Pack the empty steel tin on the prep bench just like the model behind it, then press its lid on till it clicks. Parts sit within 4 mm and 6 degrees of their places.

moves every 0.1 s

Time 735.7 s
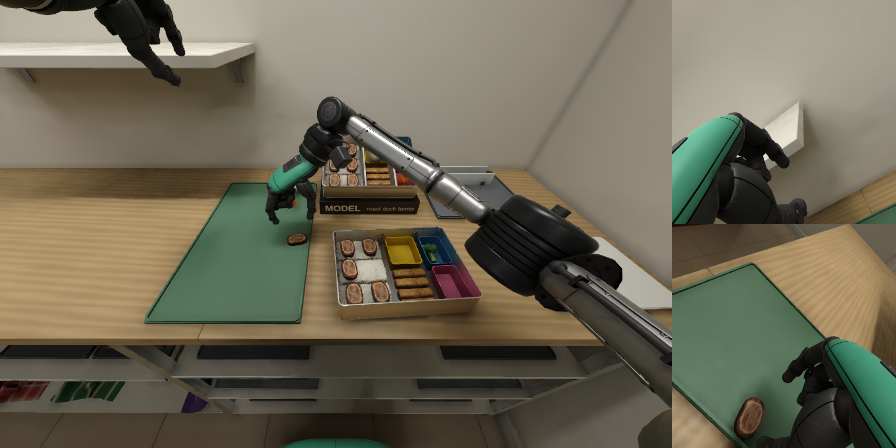C542 R476581342499600499403499477040t515509624i515585625m506544574r491540567l479539560e557551295 L444510343500582558503558419020t516478624i515428626m506457574r490460566l479461560e380519250 E500534

hold
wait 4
R502506500
R504513500499500501500
R504520500
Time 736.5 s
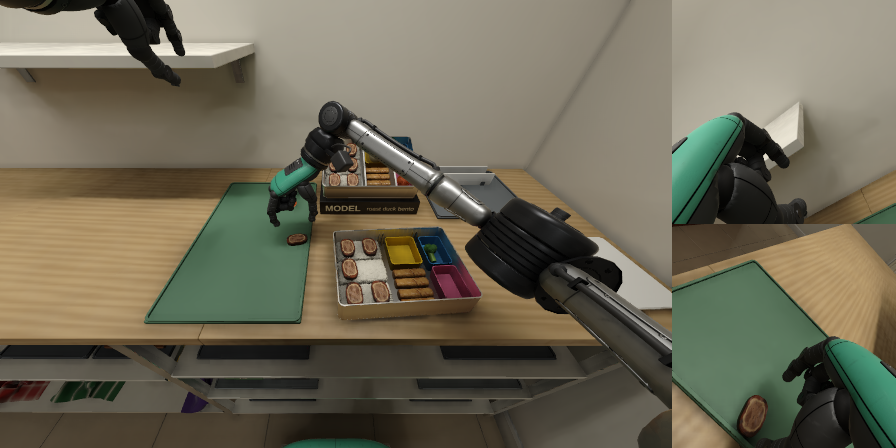C542 R477583342499600498403498477042t515508625i515585626m506544574r491540567l479539560e558553295 L444510343500582558503558419020t516478624i515428626m506457574r490460566l479461560e380519250 E500534

R502522500
R500524499
R499523499
R500519499
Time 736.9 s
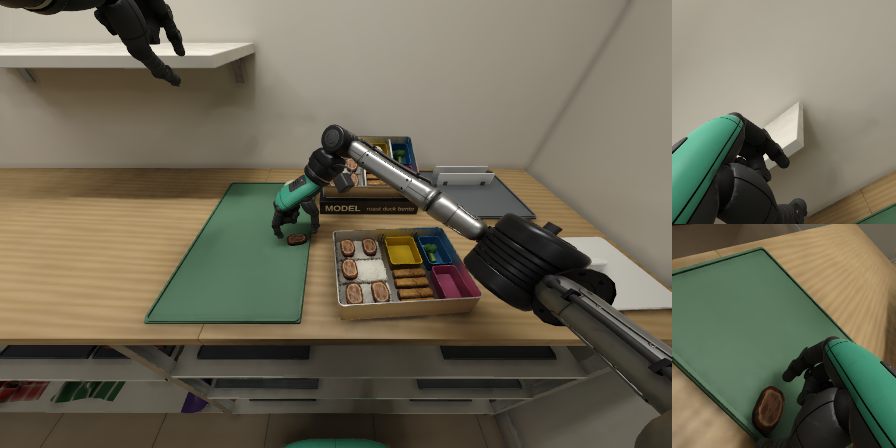C542 R477593342498600498403498477042t515508625i515585626m506544574r491540567l479539560e559557294 L444510343500582558503558419020t516478624i515428626m506457574r490460566l479461560e380519250 E500534

R500512500
R500506500
R500502500
hold
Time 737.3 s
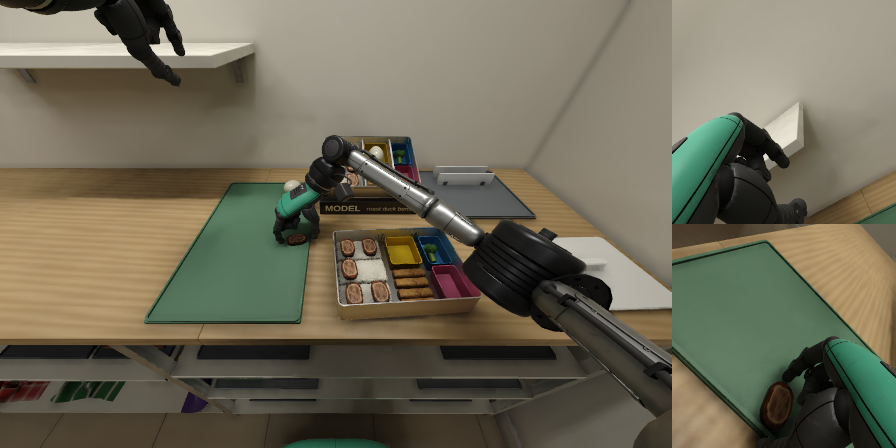C542 R477596342498600498403497477042t515508625i515585626m506544574r491540567l479539560e559559293 L444510343500582558503558419020t516478624i515428626m506457574r490460566l479461560e380519250 E500534

hold
R500500500
Rt500503500i500498500
Rt500505500i500496500
hold
Rt500504500i500496500
Ri500496500
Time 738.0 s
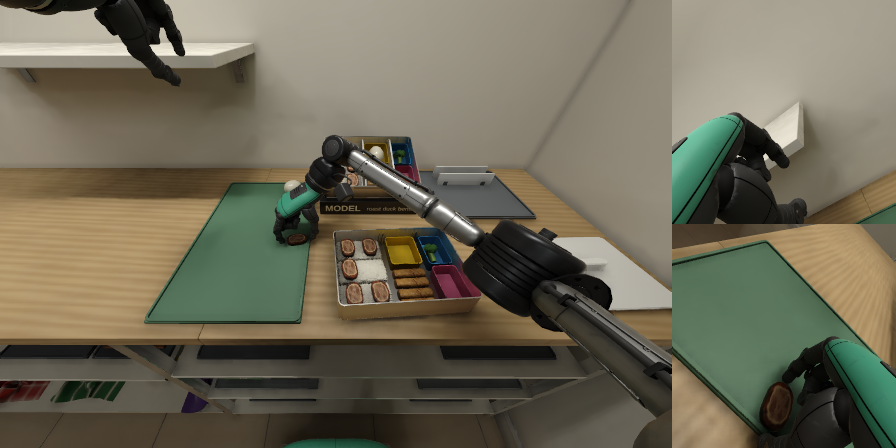C542 R477596342498600498403497477036t515513625i515583626m506544574r491540567l479539560e558559293 L444510343500582558503558419020t516478624i515428626m506457574r490460566l479461560e380519250 E500534

Rt500498500i500496500
Ri500495500
hold
Ri500495500
Ri500495500
hold
Ri500495500
Ri500494500
hold
Rt500501500i501497500r500500499
Rt500502500m500500499r500500498l500500499
Rt500503499i501496499m500500498l500500498
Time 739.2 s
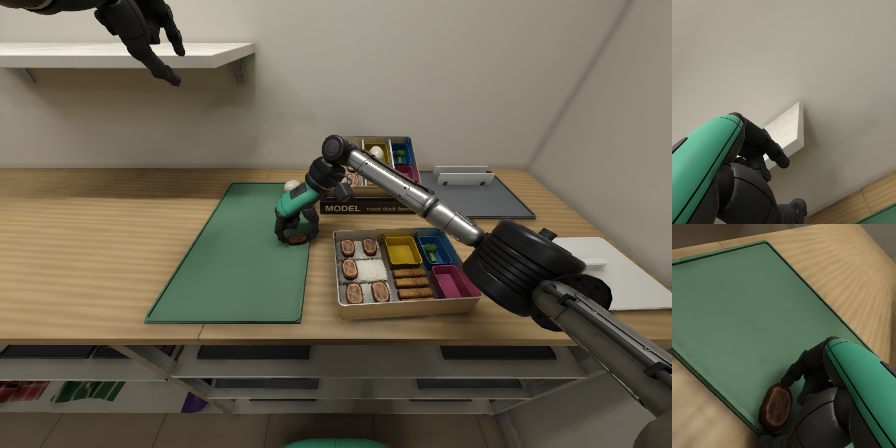C542 R477596342498600498403497477035t515511625i515579626m506544574r491540565l479539559e559559293 L444510343500582558503558419020t516478624i515428626m506457574r490460566l479461560e380519250 E500534

Rr499500498
Rt500502500m500500498
hold
hold
Rt500501500
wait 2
R501494500
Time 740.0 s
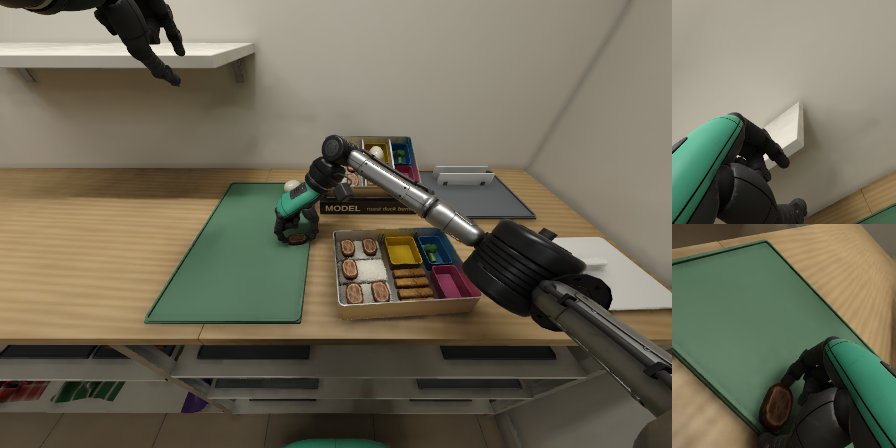C542 R477596342498600498403498477033t515513624i515578625m506544571r490540564l478539558e559559293 L444510343500582558503558419020t516478624i515428626m506457574r490460566l479461560e380519250 E500534

R501487500
R500478500501500499500r500501499
R500474500
R499477499500500499500t500501500i500497500e500486504
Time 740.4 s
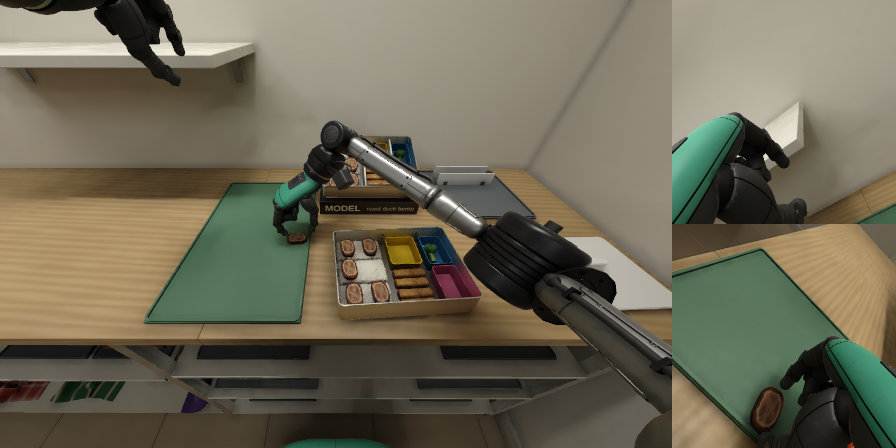C542 R477588342499600499403499477031t515513624i515575625m506544571r490541563l478539558e558555294 L444510343500582558503558419020t516478624i515428626m506457574r490460566l479461560e380519250 E500534

R499488499t500502500
Rt500503500m500500503r500499503l500500502
Rt500505500i500496500
Rt500505500
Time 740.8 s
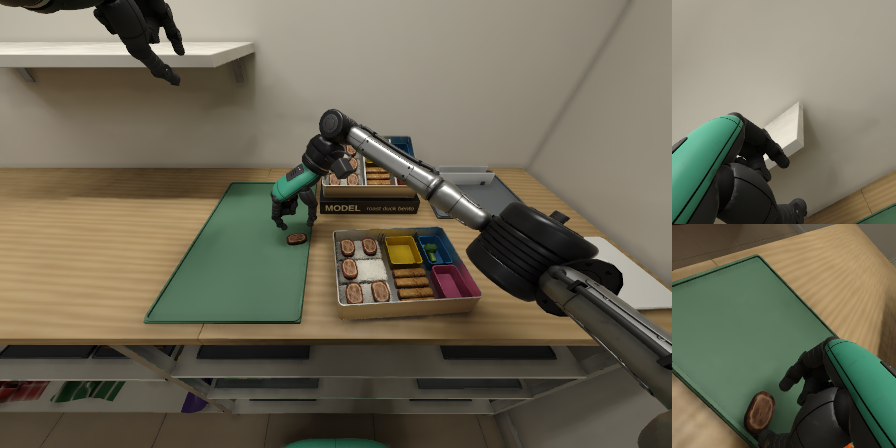C542 R477585342500600498403499477027t515516624i515572625m506544574r490540565l478539559e559553295 L444510342500582558503558419020t516478624i515428626m506457574r490460566l479461560e380519250 E500534

Rt500505500i500496500
Rt500505500i500496500
Rt500504500
Rt500504500i500496500
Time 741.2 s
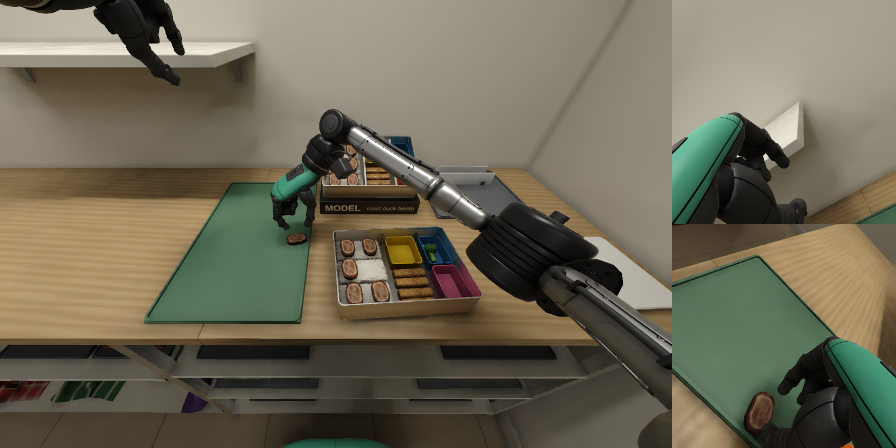C542 R477585342499600498403499477019t515522624i515567625m506544574r490540566l478539560e559553295 L444510343500582558503558419020t516478624i515428626m506457574r490460566l479461560e380519250 E500534

R500498500t500504500i500496500
R500494500t500504500
R500490500t500505500i500496500
R500487499t499505500i500496500
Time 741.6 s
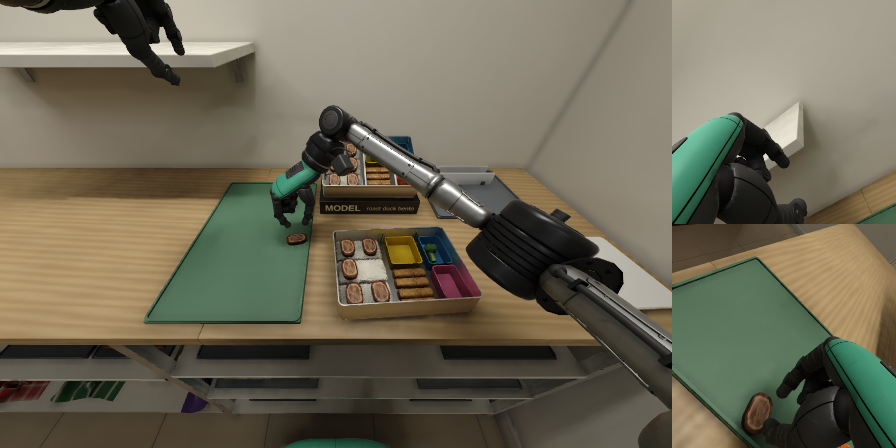C542 R477583342499600498403499477012t516527624i516563625m506544574r490540566l478539560e558552295 L444510343500582558503558419020t516478624i515428626m506457574r490460566l479461560e380519250 E500534

R499488500t499494500i499509500
R497493500t500487500i500516500
R496498501t500482500i500521500
Rt500486500i500515500
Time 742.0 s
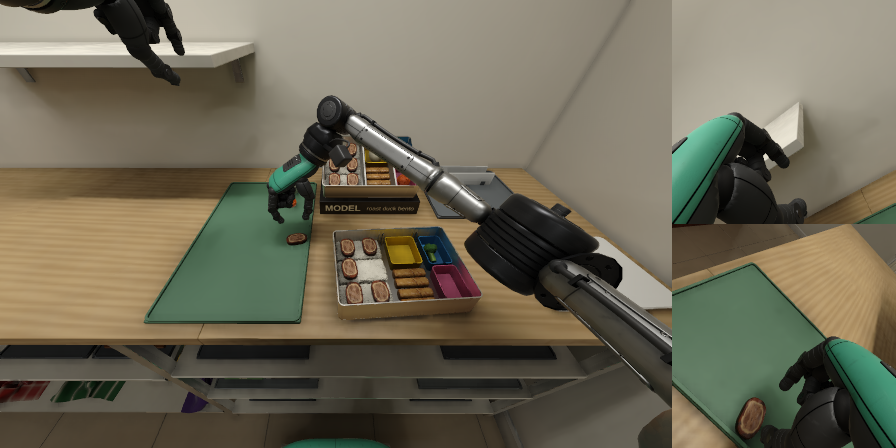C542 R476580342499600498403499477028t515517625i515577625m506544574r490540566l478539560e557551295 L444510343500582558503558419020t516478624i515428626m506457574r490460566l479461560e380519250 E500534

R500500500t500491500
hold
hold
R500500500
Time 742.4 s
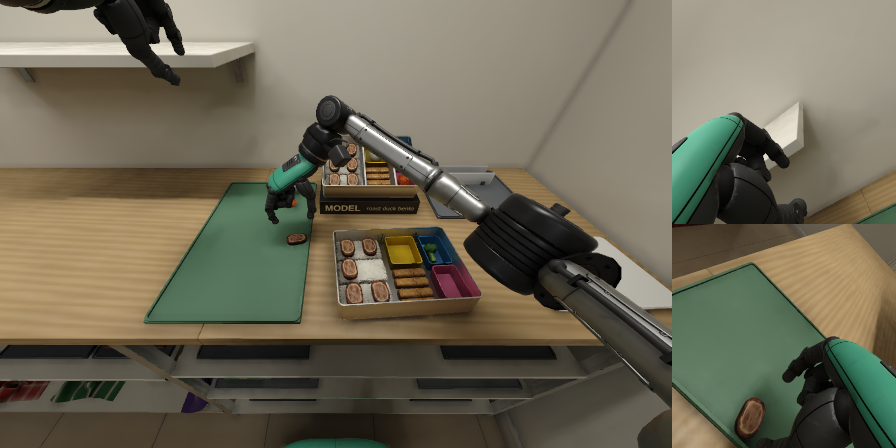C542 R476581342499600498403499477041t515508625i515585625m506544574r490540566l478539560e557551295 L444510343500582558503558419020t516478624i515428626m506457574r490460566l479461560e380519250 E500534

hold
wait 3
R502506500500501501500
R504513500500501502500
R504520500
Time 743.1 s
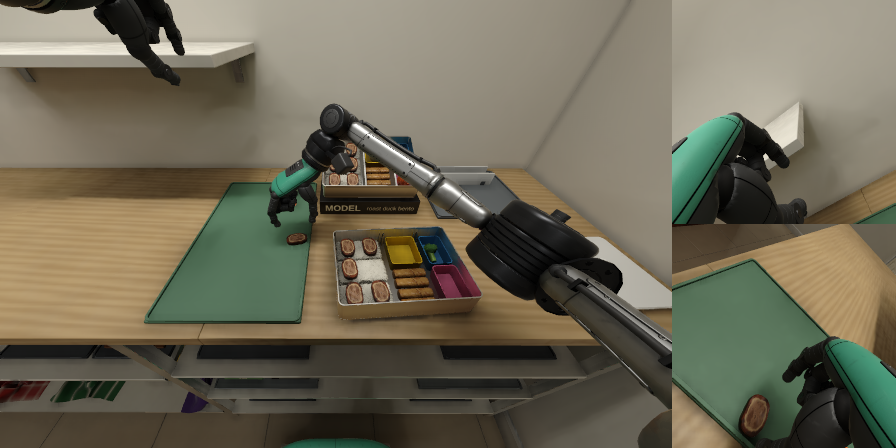C542 R477584342498600498402498478041t515508625i515585625m506544574r490540566l478539560e558553295 L444510343500582558503558419020t516478624i515428626m506457574r490460566l479461560e380519250 E500534

R502522500
R500524500
R500523500
R500518499
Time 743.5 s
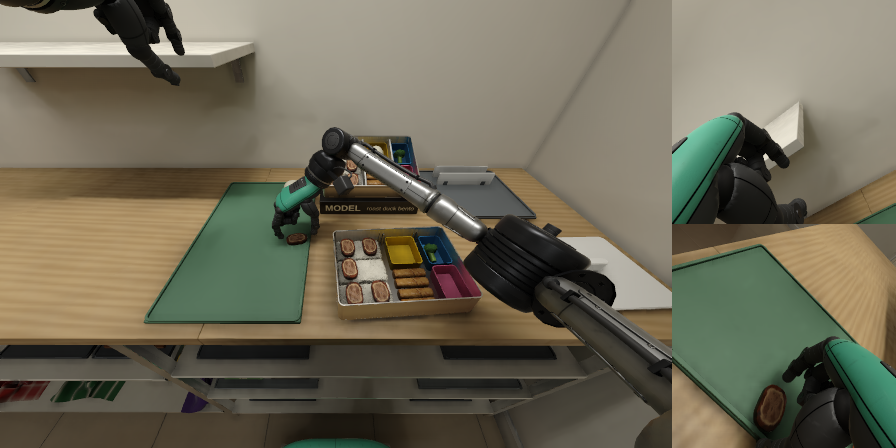C542 R477594342498600498402497478041t515508625i515585625m506544574r490540566l478539560e559557294 L444510343500582558503558419020t516478624i515428626m506457574r490460566l479461560e380519250 E500534

R500512500
R500506500
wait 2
Rt500503500i500497500
Rt500505500i500495500
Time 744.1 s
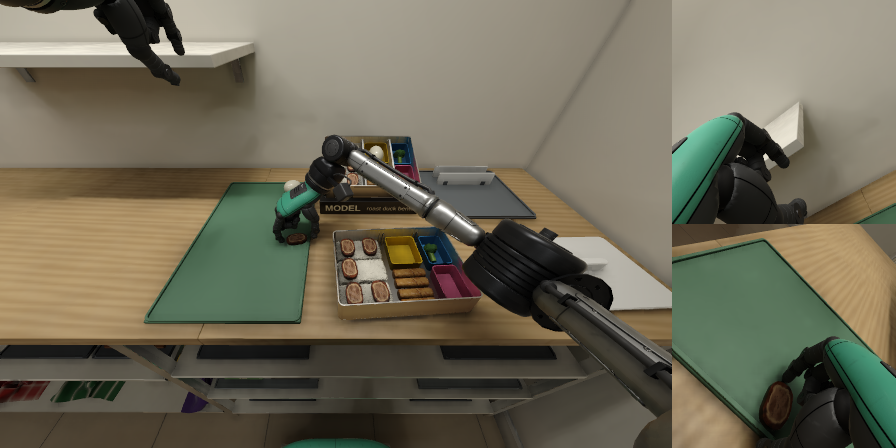C542 R477596342498600498402497478041t515509625i515584625m506544574r490540566l478539560e559559293 L444510343500582558503558419020t516478624i515428626m506457574r490460566l479461560e380519250 E500534

Ri500495500
Rt500504500i500495500
Rt500499500i500495500
Rt500498500i500495500
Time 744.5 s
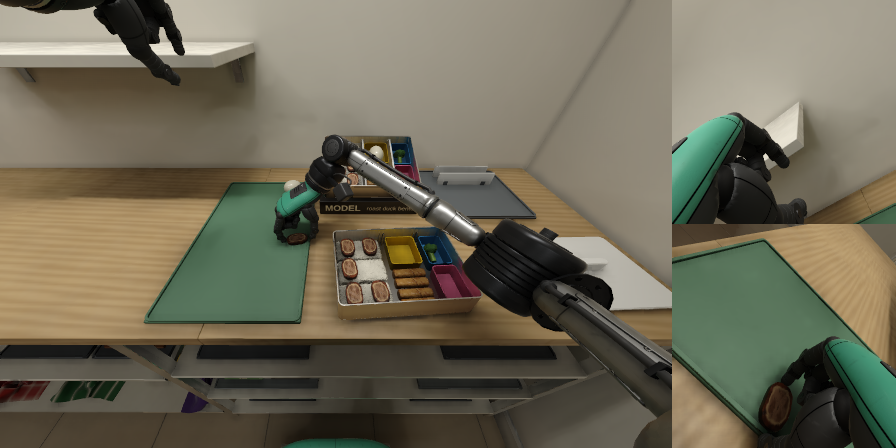C542 R477596342498600498402497478035t515512625i515579625m506544574r490540566l478539560e559559293 L444510343500582558503558419020t516478624i515428626m506457574r490460566l479461560e380519250 E500534

Ri500495500
Rt500502500i500498500m500500499
Rm500500498r500501499l501500499
Rt500503500i500498500r500501498l501500498
Rt500503500m500499498
hold
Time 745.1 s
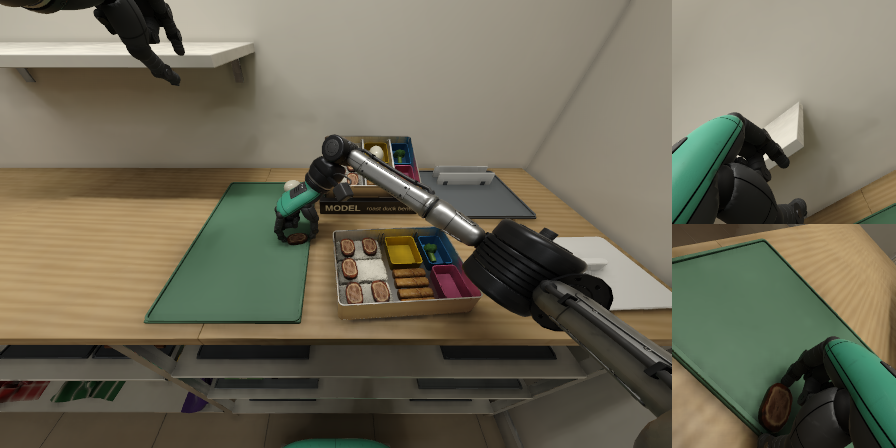C542 R477596342498600498402497478034t515512625i515578626m506544572r490541564l479539558e559559293 L444510343500582558503558419020t516478624i515428626m506457574r490460566l479461560e380519250 E500534

Rr500500499
hold
R500495500
R500488500501500499500
R500479500i500497500
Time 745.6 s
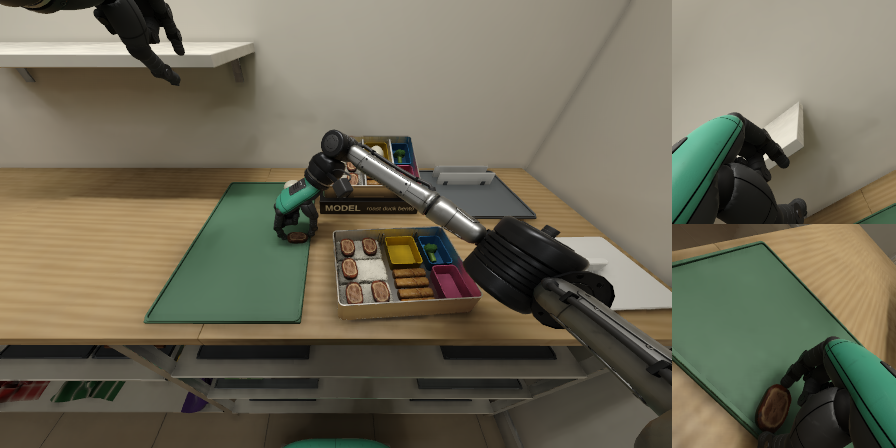C542 R477593342498600499402498478031t515514625i515577626m506543572r490540564l479539558e559558293 L444510343500582558503558419020t516478624i515428626m506457574r490460566l479461560e380519250 E500534

R500474499500500499500t500502500i500497500
R500476499500500499500t500503500i500497500e500486504
Ri500497500
Rt500503500i500496500m500500503r500500502l500500502
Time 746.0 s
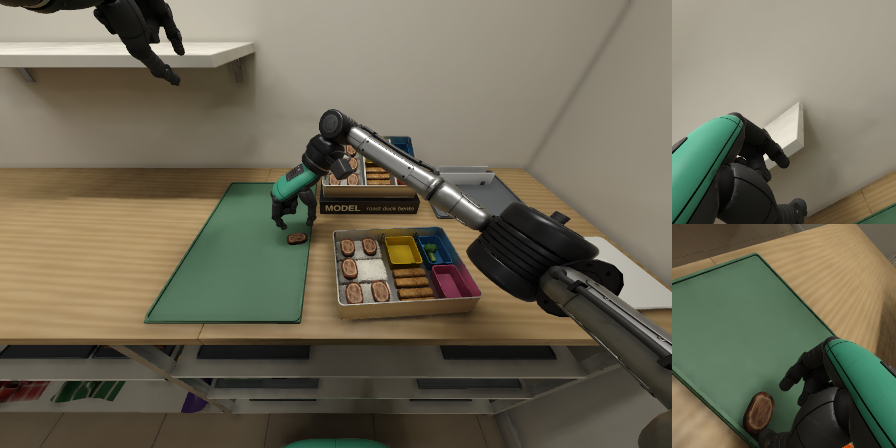C542 R477586342500600499402499478027t515516625i515573626m506543572r490540564l479539558e559553295 L444510343500582558503558419020t516478624i515428626m506457574r490460566l479461560e380519250 E500534

Rt500505500i500494500
Rt500505500i500494500r500500502
Rt500505500i500494500
Rt500505500i501494500
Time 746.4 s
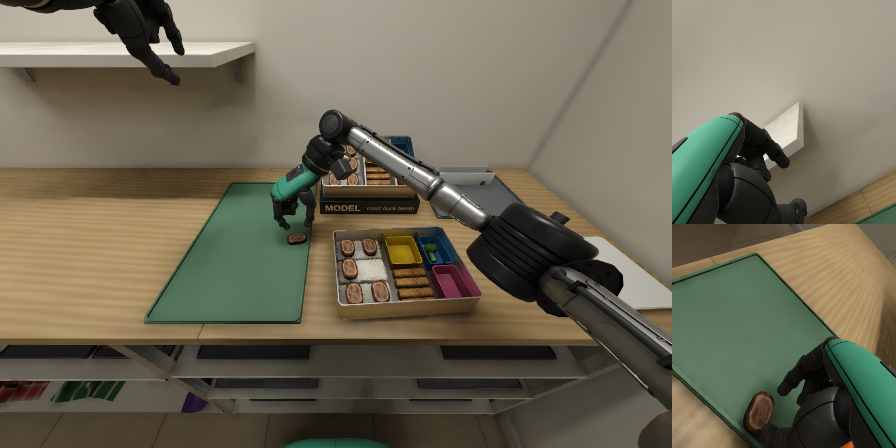C542 R477586342499600499402499478018t515522625i515566626m507543574r490540566l479539560e559553295 L444510342500582558503558419020t516478624i515428626m506457574r490460566l479461560e380519250 E500534

Rt500505500i501494500
Rt500505500i501494500
Rt500506500i500494500
R500497500t500506500i500494500
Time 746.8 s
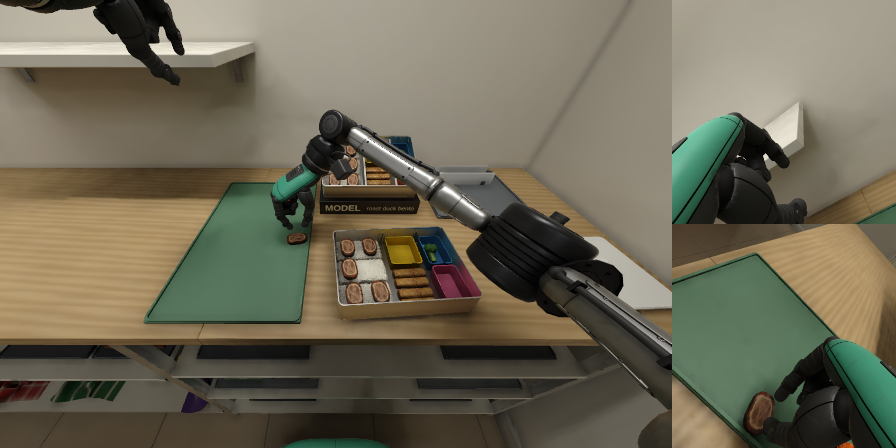C542 R477586342499600499402499478008t515528625i516559626m506543574r490540566l479539560e559553295 L444510342500582558503558419020t516478624i515428626m506457574r490460566l479461560e380519250 E500534

R500494500t499506500i500494500
R500489500t500506500i501493500
R500486499t500506499i501494499
R499488500t500497499i499509499
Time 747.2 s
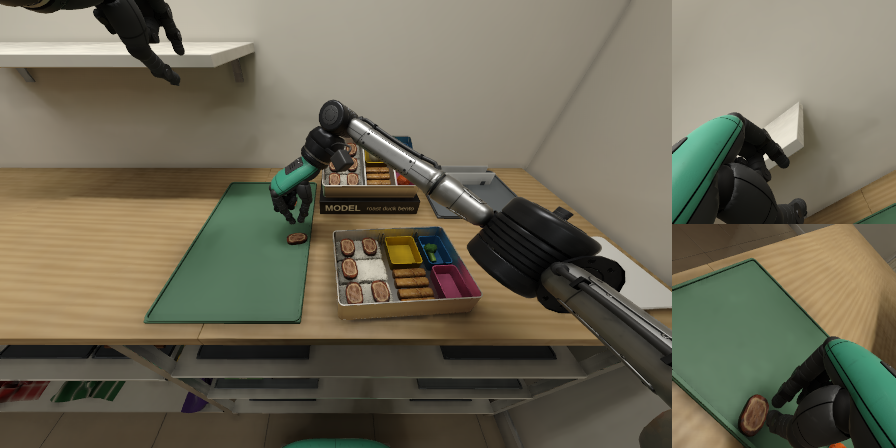C542 R477581342499600499402499478000t515535624i517552625m506543574r490540566l479539560e559552295 L444510342500582558503558419020t516478624i515428626m506457574r490460566l479461560e380519250 E500534

R498494500t500490500i498519501
R497498501499499500500t500484500i499522500
Rt500482500i499520500
Rt500482500i500517499
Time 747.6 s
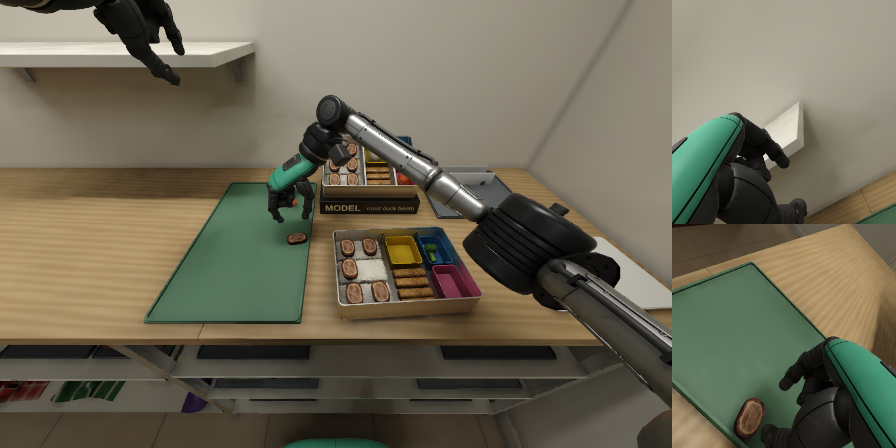C542 R476580342499600498403499477027t515518624i515577626m506543574r490540566l479539560e557550295 L444510342500582558503558419020t516478624i515428626m506457574r490460566l479461560e380519250 E500534

hold
hold
Rt500498500
hold
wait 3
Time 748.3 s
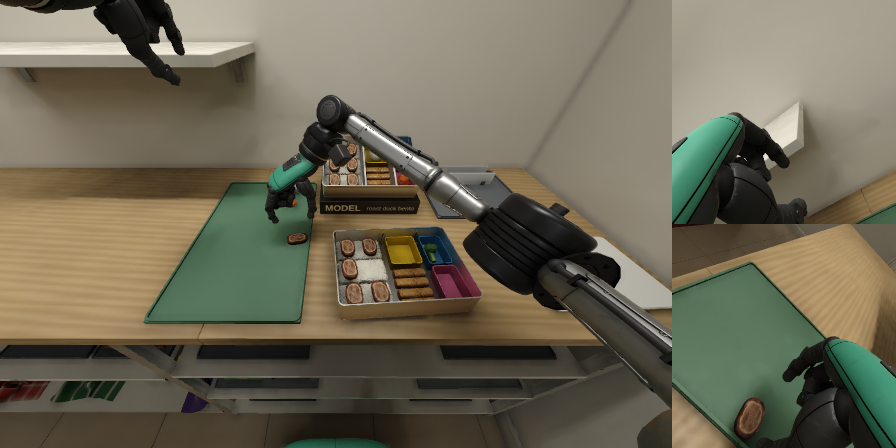C542 R476580342499600498403499477041t515508624i515585625m506543574r490540566l479539560e557550295 L444510342500582558503558419020t516478624i515428626m506457574r490460566l479461560e380519250 E500534

R502506499501500501500
R504513499501501502500
R504520500
R502522500
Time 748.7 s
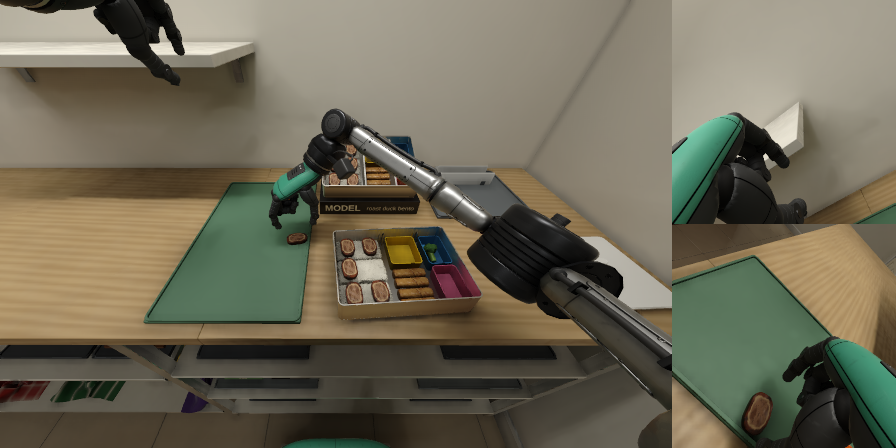C542 R477586342498600499402497478041t515508624i515585625m506543574r490540566l479539560e559554295 L444510342500582558503558419020t516478624i515428626m506457574r490460566l479461560e380519250 E500534

R500525500
R500524500
R500519500
R500512500
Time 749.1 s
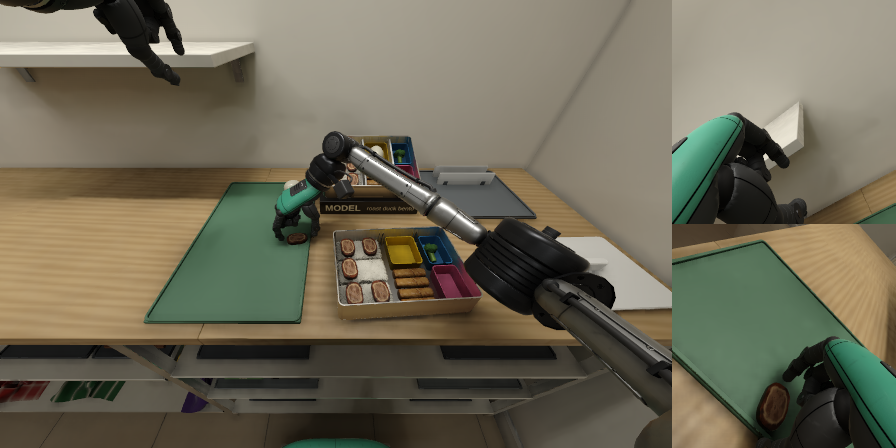C542 R477595343498600499402497478041t515508624i515585625m506543574r490540566l479539560e559558293 L444510342500582558503558419020t516478624i515428626m506457574r490460566l479461560e380519250 E500534

R500506500
R500502500
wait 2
Rt500505500i500494500
hold
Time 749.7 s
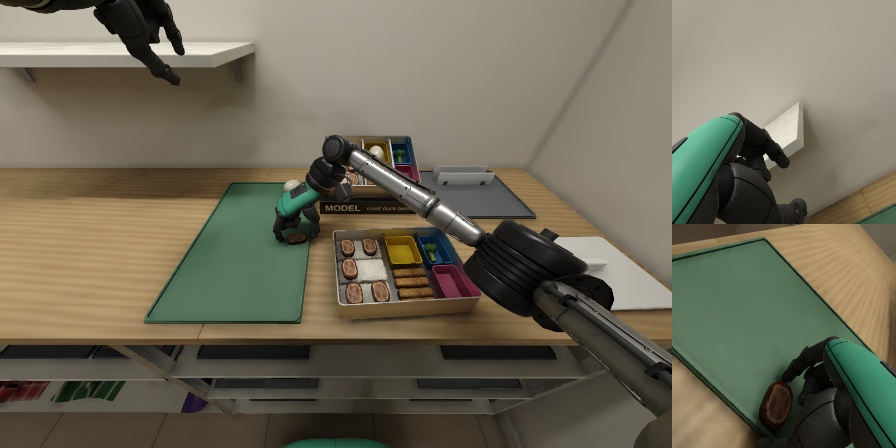C542 R477596343497600499402497478040t515509624i515585625m506543574r490540566l479539560e559559293 L444510343500582558503558419020t516478624i515428626m506457574r490460566l479461560e380519250 E500534

hold
Rt500504500i500495500
Rt500499500i500495500
Rt500498500i500495500
Ri500495500
Ri500495500
Ri500495500
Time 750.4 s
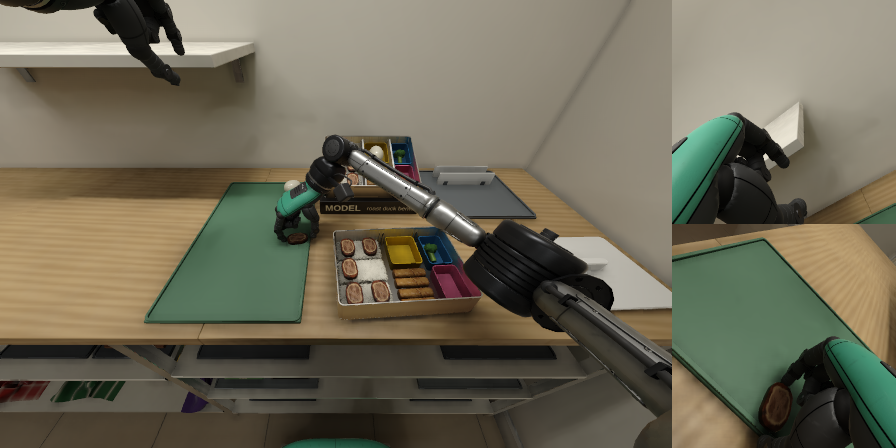C542 R477596343497600499402497478036t515510624i514579625m506543574r490540566l479539560e559559293 L444510343500582558503558419020t516478624i515428626m506457574r490460566l479461560e380519250 E500534

Ri500495500
Rt500501500i501499500
R501501500t500502500i501498500m500500499r500500499l500500499
Rt500503500i501497500m500500498r500500498
Rl500500498
Rm500500498
Rr500500499
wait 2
R500495500
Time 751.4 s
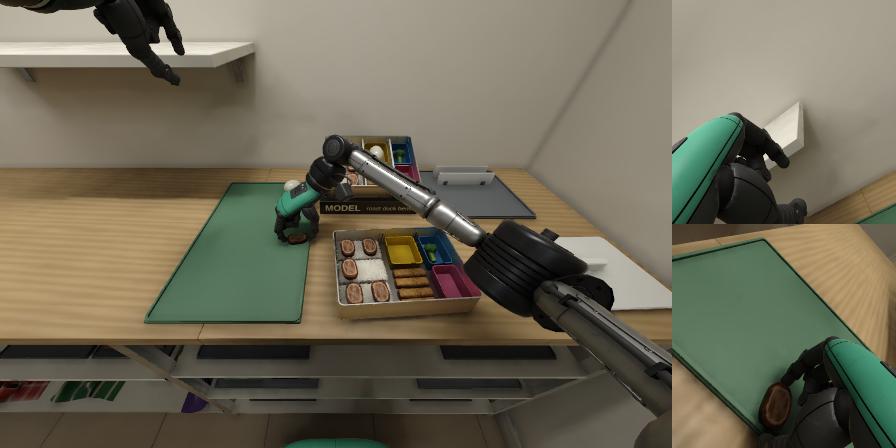C542 R477596343497600499402497478034t515512625i515579626m506543572r490540564l478539558e559559293 L444510343500582558503558419020t516478624i515428626m506457574r490460566l479461560e380519250 E500534

R500488500500500499500
R500479500500500499500
R500474499500500498500t500502500i500497500
R499476499i500497500e499485504
